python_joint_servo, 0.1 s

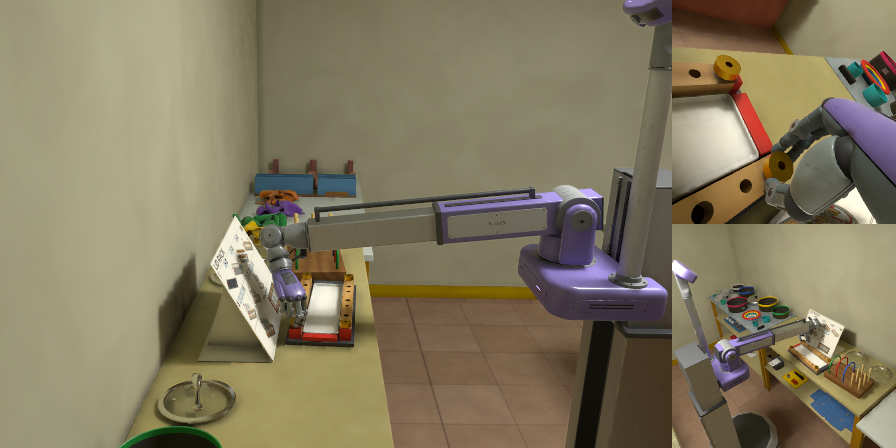R joints 4 83 322 32 -103 -121, 778 43 902, 0 0 -100, -48 88 0, 24, tips 14 27 121, 24 66 123, 6 66 122, -8 31 75, -17 31 66. Torso joints 707. Base. Camera 712 1623 1659, -2 -96 -29, -100 2 2
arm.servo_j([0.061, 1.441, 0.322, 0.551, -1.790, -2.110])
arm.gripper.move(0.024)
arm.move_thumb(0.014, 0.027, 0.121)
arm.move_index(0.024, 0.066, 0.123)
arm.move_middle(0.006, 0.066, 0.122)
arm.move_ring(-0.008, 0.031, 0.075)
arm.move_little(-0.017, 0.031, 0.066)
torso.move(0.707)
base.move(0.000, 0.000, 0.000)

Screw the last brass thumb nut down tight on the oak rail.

arm.servo_j([0.091, 1.434, 0.274, 0.643, -1.528, -1.748])
arm.gripper.move(0.009)
arm.move_thumb(0.016, 0.038, 0.118)
arm.move_index(0.023, 0.062, 0.122)
arm.move_middle(0.006, 0.062, 0.121)
arm.move_ring(-0.008, 0.030, 0.071)
arm.move_little(-0.016, 0.031, 0.063)
